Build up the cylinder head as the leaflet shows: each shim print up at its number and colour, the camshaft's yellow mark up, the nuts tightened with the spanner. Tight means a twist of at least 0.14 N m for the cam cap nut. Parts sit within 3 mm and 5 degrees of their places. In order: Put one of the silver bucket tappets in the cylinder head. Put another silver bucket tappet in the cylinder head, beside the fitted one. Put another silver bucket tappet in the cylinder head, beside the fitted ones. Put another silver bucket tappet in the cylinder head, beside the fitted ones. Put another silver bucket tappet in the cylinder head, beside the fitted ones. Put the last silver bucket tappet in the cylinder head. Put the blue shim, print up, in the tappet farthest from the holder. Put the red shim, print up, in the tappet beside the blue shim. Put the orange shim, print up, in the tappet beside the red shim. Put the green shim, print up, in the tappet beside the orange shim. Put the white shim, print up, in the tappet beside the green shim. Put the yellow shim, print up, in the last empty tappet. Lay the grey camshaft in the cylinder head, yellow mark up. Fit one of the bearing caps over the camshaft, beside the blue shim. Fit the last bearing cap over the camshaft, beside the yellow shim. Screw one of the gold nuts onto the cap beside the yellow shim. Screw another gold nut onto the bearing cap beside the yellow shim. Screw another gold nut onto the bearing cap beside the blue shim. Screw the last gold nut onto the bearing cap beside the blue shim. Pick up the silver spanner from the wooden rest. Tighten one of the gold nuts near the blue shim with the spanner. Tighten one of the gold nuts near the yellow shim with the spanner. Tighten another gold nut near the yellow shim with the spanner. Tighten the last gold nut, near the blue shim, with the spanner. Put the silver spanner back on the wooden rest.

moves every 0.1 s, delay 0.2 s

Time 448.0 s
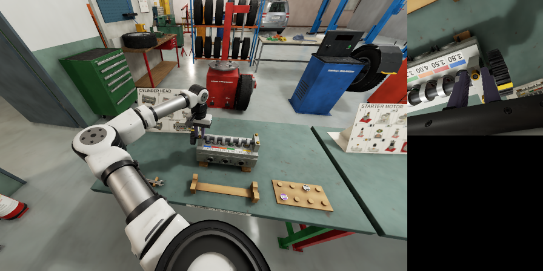C544 R497623375501600500400501505021e437564306

R500500500500441500500
R499500500500440501500
R500500500499440501500
R500499501499440500500
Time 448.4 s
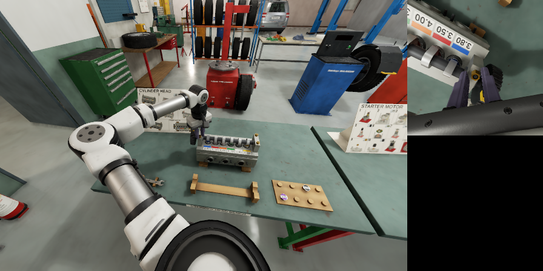C544 R497623375501600501423501436021e437562306

R500500501500440500500
R500500500500440500500e502492499
R500500499500440500500
R499500500500444500500
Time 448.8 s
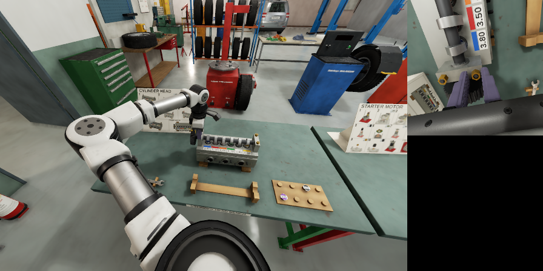C544 R497623375500600501510501401021e439557306

R500500500500464501500
R500500500
R500500500500498500500
hold
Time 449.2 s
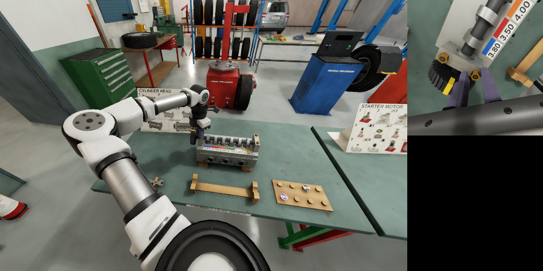C544 R497623375499600501559501419021e440554305

R500500500500500500479
hold
hold
hold
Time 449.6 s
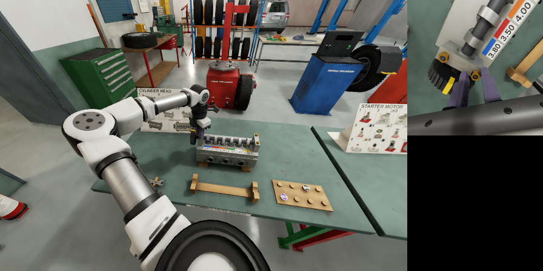C544 R497623375499600501560501420019e440553305

hold
hold
R500500500500504500500
R500500500500524500500
R500500500500546500500
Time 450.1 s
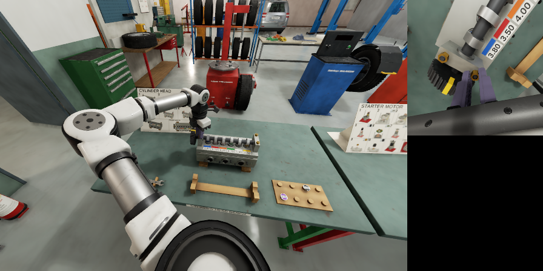C544 R497623375499600500559501419013e440553305

R500500500500557499500
R500500500500560499500
R500500501500560500500
R500500501501560500500
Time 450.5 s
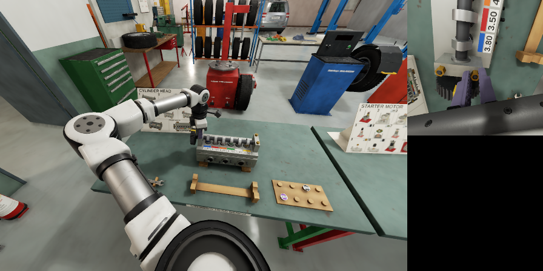C544 R497623375500600501499501400013e438558305

R500500501501560499500
R501500500500560499500e497514501
R501500500500560500500
R501500500500560499500
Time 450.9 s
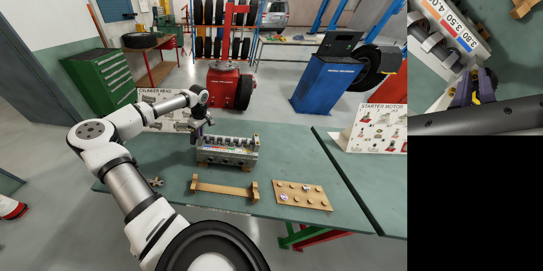C544 R497623375500600501423501436012e437562306

R501500500500560499500
R501500500500560499500
R501500500500560499500
R500500500500560499500
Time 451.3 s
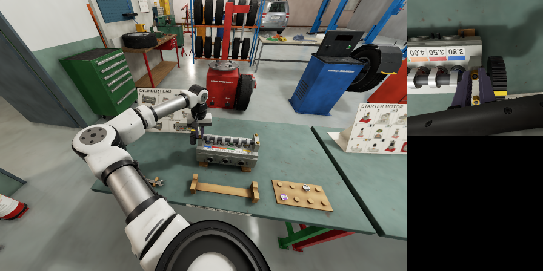C544 R497623375500600500400500506012e437565306

R500500500500560499500
R500500500500560499500
R500500500500560499500
R500500500500560499500
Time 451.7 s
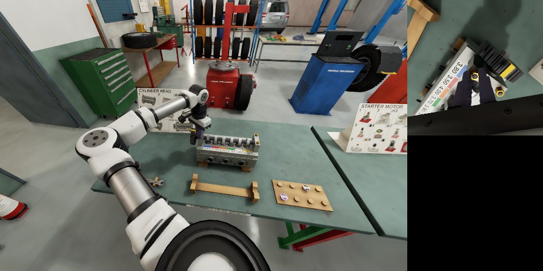C544 R497623375500600499440501580012e437568307

R500500500500559499500
R500500500501559499500
R500500500501560499500
R500500500500560500500
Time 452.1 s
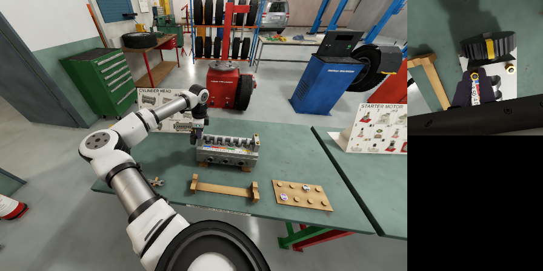C544 R497624375500600499532501595012e437571307

R500500500500560500500
R500500501500560500500
R500500501500560499500
R500500501500560499500
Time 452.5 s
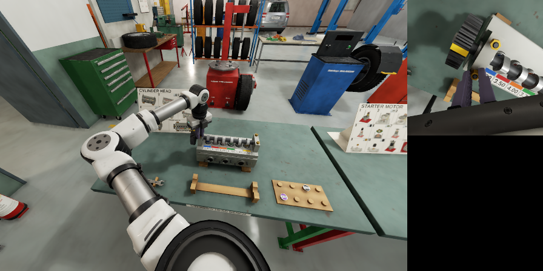C544 R497624375499600499588501547012e437572307

R500500501501560499500
R500500501501556499500
R500500501501536500500
R501500501500514500500
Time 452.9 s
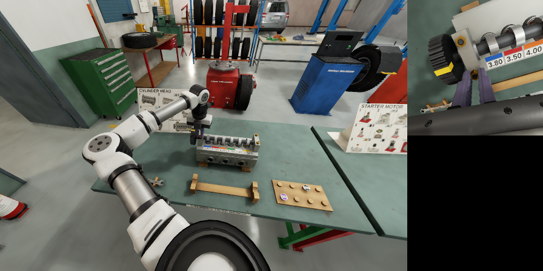C544 R497624375499600499593501464012e437573308

hold
hold
R501500501501500500510
R501500501501500500509
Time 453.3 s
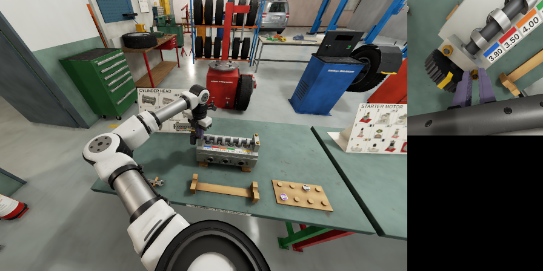C544 R497624375499600499577501436012e437574308

hold
hold
R500500500500495500500
R499500499500476500500
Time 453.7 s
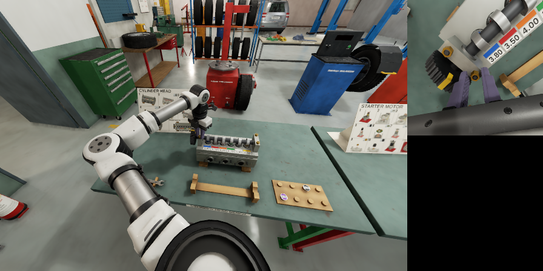C544 R497624375499600500577501436021e437574308

R500500499500454500500e500501500
R500500500500442500500
R500501500499440500500
R500500500499440500500
